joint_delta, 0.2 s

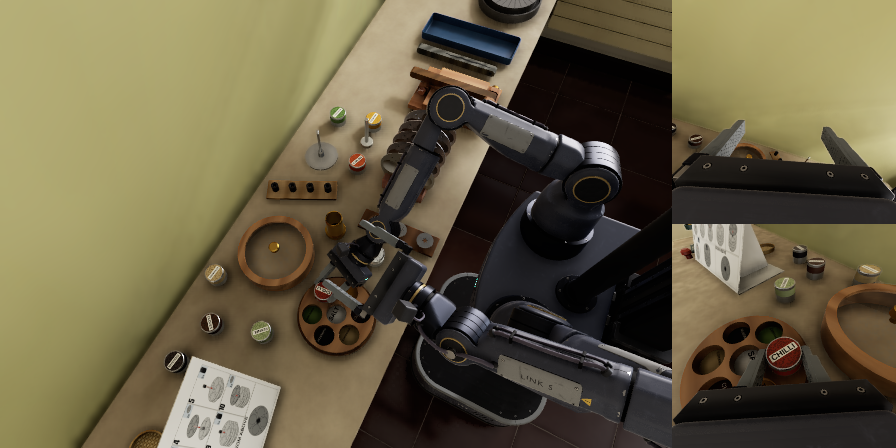R joints -6 81 34 88 22 -15 94, 510 229 46, 37 73 -58, 89 -45 -1, 49. L joints 3 -27 -7 138 -56 -21 -127, 417 252 438, 98 -20 -8, -15 -90 41, 110. Torso joints 539. Base. Camera 270 485 1138, 25 -36 -90, -88 -46 -6

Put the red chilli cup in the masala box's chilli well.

R498499498499502501500515 B500500500
